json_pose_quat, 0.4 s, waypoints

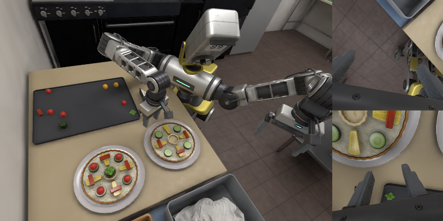R 373 -1 91, -1 -5 -100, 99 -15 0, 49. L 292 413 234, 0 0 -100, 0 -100 0, 110. Base. Camera 772 232 675, -61 -27 -74, -54 83 14
{"right": {"position": [0.373, -0.001, 0.091], "rotation": [0.018, 0.759, 0.650, -0.019], "gripper": 0.049}, "left": {"position": [0.292, 0.413, 0.234], "rotation": [0.000, -1.000, -0.001, -0.001], "gripper": 0.110}, "base": [0.000, 0.000, 0.000]}

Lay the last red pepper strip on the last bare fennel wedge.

{"right": {"position": [0.442, -0.136, 0.089], "rotation": [0.043, 0.628, 0.777, -0.034]}, "left": {"position": [0.292, 0.412, 0.235]}}
